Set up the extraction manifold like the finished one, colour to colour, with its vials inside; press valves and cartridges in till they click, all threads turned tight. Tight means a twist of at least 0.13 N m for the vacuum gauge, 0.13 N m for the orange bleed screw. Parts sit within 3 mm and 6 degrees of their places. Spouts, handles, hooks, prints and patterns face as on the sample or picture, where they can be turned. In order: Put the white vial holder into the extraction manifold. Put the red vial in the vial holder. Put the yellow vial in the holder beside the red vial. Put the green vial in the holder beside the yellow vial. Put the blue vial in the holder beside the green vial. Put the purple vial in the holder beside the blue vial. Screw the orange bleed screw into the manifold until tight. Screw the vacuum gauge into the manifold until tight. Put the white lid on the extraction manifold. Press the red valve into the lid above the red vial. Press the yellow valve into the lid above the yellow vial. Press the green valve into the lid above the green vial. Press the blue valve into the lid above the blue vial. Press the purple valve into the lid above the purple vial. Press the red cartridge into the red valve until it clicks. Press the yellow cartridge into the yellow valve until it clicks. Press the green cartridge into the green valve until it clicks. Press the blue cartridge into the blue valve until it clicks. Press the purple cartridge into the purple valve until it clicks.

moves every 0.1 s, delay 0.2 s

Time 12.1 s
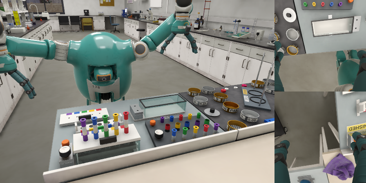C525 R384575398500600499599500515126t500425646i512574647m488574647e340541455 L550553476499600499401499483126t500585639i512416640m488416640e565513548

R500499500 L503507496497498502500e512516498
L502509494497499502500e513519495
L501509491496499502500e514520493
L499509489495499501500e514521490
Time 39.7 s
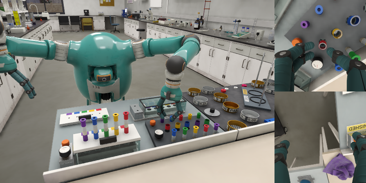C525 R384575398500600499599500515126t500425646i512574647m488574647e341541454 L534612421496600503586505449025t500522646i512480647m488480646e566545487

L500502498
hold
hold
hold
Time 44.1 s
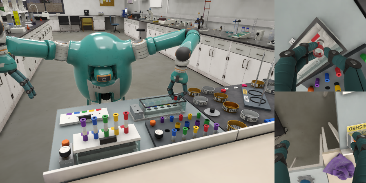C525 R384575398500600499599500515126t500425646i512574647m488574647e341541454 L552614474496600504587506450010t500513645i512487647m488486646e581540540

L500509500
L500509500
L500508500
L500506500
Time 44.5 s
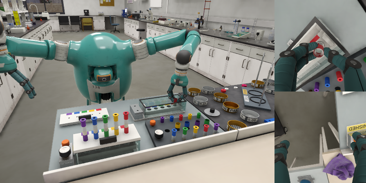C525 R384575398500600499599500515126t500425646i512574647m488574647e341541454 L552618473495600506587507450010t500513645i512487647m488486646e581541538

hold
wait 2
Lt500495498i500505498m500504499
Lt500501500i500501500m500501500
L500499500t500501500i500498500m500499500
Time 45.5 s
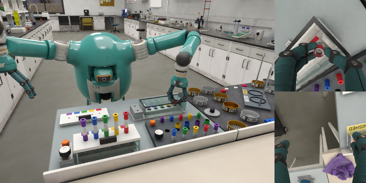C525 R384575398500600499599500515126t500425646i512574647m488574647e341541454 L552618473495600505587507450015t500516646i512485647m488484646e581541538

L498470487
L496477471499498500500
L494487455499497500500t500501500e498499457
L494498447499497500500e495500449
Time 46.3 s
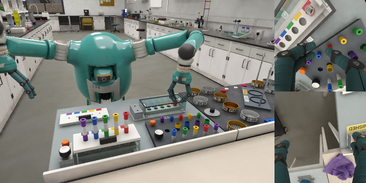C525 R384576398500600499599500515126t500425646i512574647m488574647e340541454 L549607449495600504589506454020t500519646i512482647m488482646e579540516

L495511456499498500500
L496509468
L498508482
L500504493
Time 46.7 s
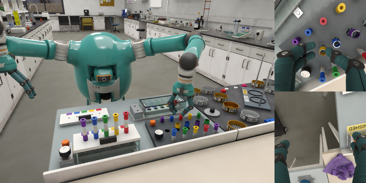C525 R384575398500600499599500515126t500425646i512574647m488574647e340541454 L547611428495600503591506458020t500519646i512482647m488482646e572544496

hold
L500500500
hold
Lt500503500i500497500m500497500
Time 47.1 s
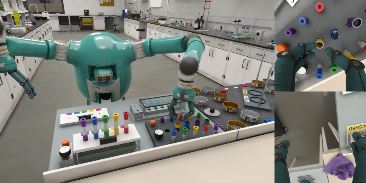C525 R384575398500600499599500515126t500425646i512574647m488574647e340541454 L546613423496600503591505458020t500519646i512482647m488482646e570545492

L500504501
L500509501m500498500
L500515500
L499519500
L500517500
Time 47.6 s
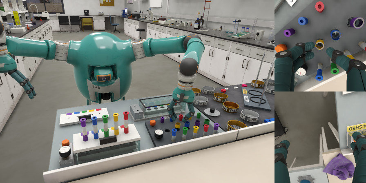C525 R384575398500600499599500515126t500425646i512574647m488574647e340541454 L546615423496600502591505458025t500522646i512480647m488480647e570546492

L500512500
L500506500
hold
hold
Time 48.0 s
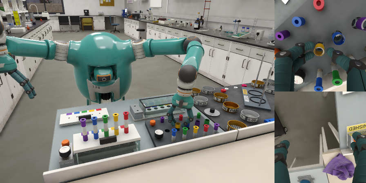C525 R384575398500600499599500515126t500425646i512574647m488574647e340541454 L546622423496600503591505458025t500522646i512480647m488480647e570548491

Lt500495500i500505500m500504500
Li500506500m500505500
Lt500494500i500506500m500505500
Lt500494500i500506500m500505500
L500497500t500494500i500506500m500505500
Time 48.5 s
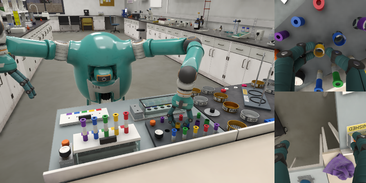C525 R384575398500600499599500515126t500425646i512574647m488574647e340541454 L546623423496600503591505458019t500518646i512483647m488482647e570549491

L500494500t500500499i500501499m500505500
L500489500t500495498i500505498m500503499
L500483501t500491496i500507497m500505498
L500476507t500488496i500508497m500505497e502485510
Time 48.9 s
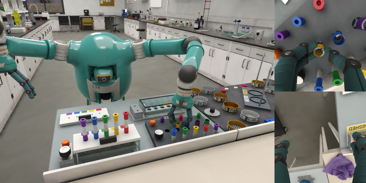C525 R384575398500600499599500515126t500425646i512574647m488574647e340541454 L546621423496600503591505458012t500516646i512486648m488486647e570548492

L499471517500499499500t500491497i500507498m500504498e506484517
L497471533500497499500t500492497i500507497e512486529
L497476547500497500500m500505498
L497480555500496500500i500508497m500506498
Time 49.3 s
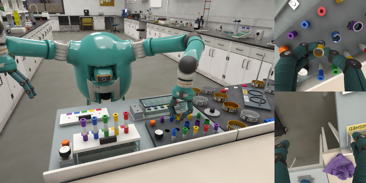C525 R384575398500600499599500515126t500425646i512574647m488574647e340541454 L546610428497600502591504459010t500514646i512487647m488486647e573542499

L496486557501496500500t500491496i500509497
L496491558501496500500t500490495m500507497
L496498556501496501500i500510496
L497514546501497501500t500490496
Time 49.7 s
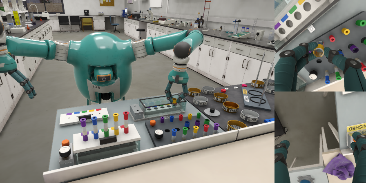C525 R384575398500600499599500515126t500425646i512574647m488574647e340541454 L544603449496600501593504464010t500514646i512487647m488486646e578539515

L498528534501498500500
L499528518
L499521506
L499511501
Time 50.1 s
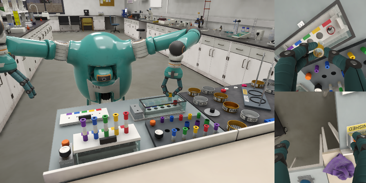C525 R384575398500600499599500515126t500425646i512574647m488574647e340541454 L543608469496600501595504468010t500514645i512487647m488487646e581540533

hold
hold
hold
L501502499501500501500
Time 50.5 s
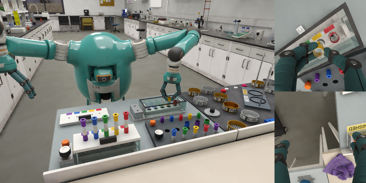C525 R384575398500600499599500515126t500425646i512574647m488574647e340541454 L542613471496600502595504468010t500514645i512487647m488487646e581540533

L502505499502500501500
L501507500
L500508500
L500509500
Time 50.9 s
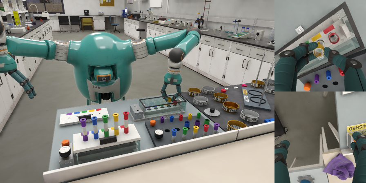C525 R384575398500600499599500515126t500425646i512574647m488574647e340541454 L543615471495600504595506468010t500514645i512487647m488487646e581541532

L500509500
L500507500
L500505500
L500503500
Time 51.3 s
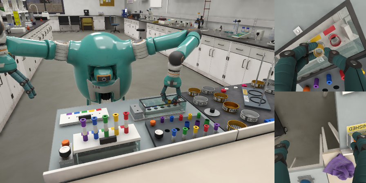C525 R384575398500600499599500515126t500425646i512574647m488574647e340541454 L543619471495600504595506468010t500514645i512487647m488487646e581541531

hold
hold
Lt500492497i500507497m500505498
Lt500497499i500502499m500502499
L500498500t500501500i500499500m500499500
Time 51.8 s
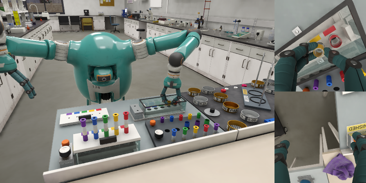C525 R384575398500600499599500515126t500425646i512574647m488574647e340541454 L543620471495600504595506468010t500514645i512487647m488487646e581541531

L500496500t500502500i500498500m500498500
L500489500t500503500i500497500m500497500
L501482499t500503500m500497500
L507476493500502500500i500498500
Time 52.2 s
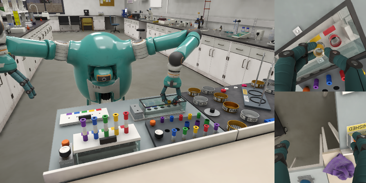C525 R384575398500600499599500515126t500425646i512574647m488574647e340541454 L543617471495600504595506468015t500516646i512484647m488484646e581541532

L514474485500504500500i500498500m500499500
L525482473500509500500
L534493463500514500500
L538501459499517500500e497500473
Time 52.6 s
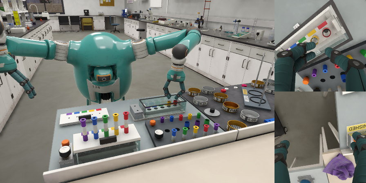C525 R384575398500600499599500515126t500425646i512574647m488574647e340541454 L549608464495600504592506462019t500518646i512482647m488483646e581540530

L539505458498519500500
L539506459498519499500
L539507459499517499500
L536507461499513500500
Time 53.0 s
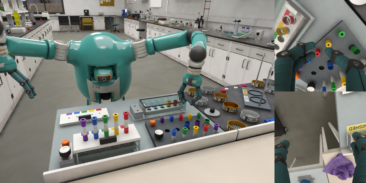C525 R384575398500600499599500515126t500425646i512574647m488574647e340541455 L564609448495600504581506441019t500519646i512482647m488483646e580541521

L532508465499509500500
L524508475
L514507485499501499500
L506504494
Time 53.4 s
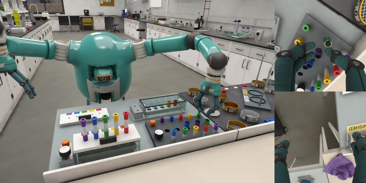C525 R384575398500600499599500515126t500425646i512574647m488574647e340541454 L579612432496600504569506428019t500519646i512482647m488483646e576544506

hold
L500500500
hold
L500501500t500503500i500498500m500497501
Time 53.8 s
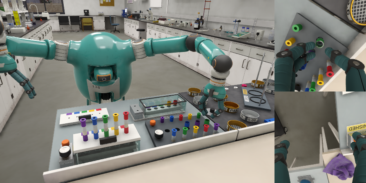C525 R384575398500600499599500515126t500425646i512574647m488574647e340541454 L581613430496600504569505428019t500519646i512482647m488483646e575546502

L500504500
L500509501m500497500
L500516501
L500521501
L500519500
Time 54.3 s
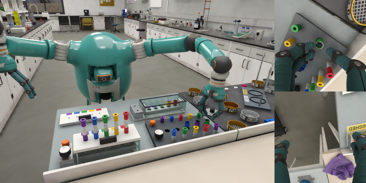C525 R384575398500600499599500515126t500425646i512574647m488574647e340541454 L581615430497600503569505428024t500521646i512480647m488480647e575547502

L500513500
L500506500
hold
hold
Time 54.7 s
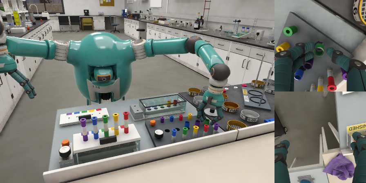C525 R384575398500600499599500515126t500425646i512574647m488574647e340541454 L581622430497600503569505428025t500521646i512480647m488479646e575549501

hold
Lt500495500i500506500m500505500
hold
Lt500495500i500506500m500505500
L500499500500501499500t500495500i500506500m500505500
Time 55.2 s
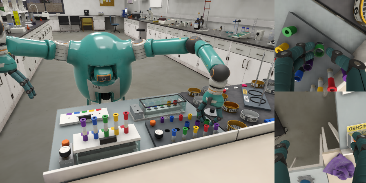C525 R384575398500600499599500515126t500425646i512574647m488574647e340541454 L581623430497600503569505428020t500519646i512482647m488481647e576549501

L500497500t500495500i500506500m500505500
L500494500500500500500t500499500i500503500m500502500
L500489500t500495498i500504498m500503499e499494501
L500483500500499500500t500491496i500506497m500505498e499492501
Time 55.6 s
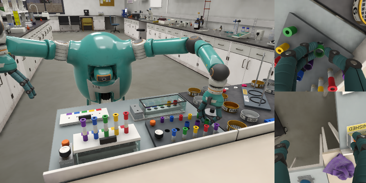C525 R384575398500600499599500515126t500425646i512574647m488574647e340541454 L581621431497600503569504427012t500516646i512487648m488485647e576549501

L494476504t500488495i500508496m500508497e501490508
L486471511500497500500e503486515
L474472521500494500500t500489495i500509496m500509496
L463477530500491500500m500509497
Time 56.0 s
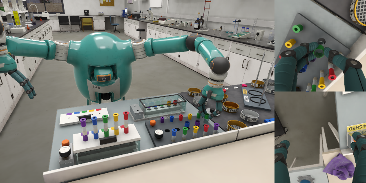C525 R384575398500600499599500515126t500425646i512574647m488574647e340541454 L580613432497600503570504428010t500514645i512488647m488486647e576546503

L457483534500488500500i500509497
L455488536501486500500
L454490536501486501500
L454490536501486501500
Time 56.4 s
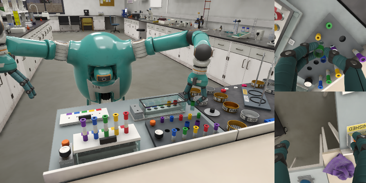C525 R384575398500600499599500515126t500425646i512574647m488574647e340541454 L561604447497600502581503442010t500514645i512488647m488486647e579540518

L454494536501487501500
L455501535500488501500
L463516528500491501500
L474529520501494501500
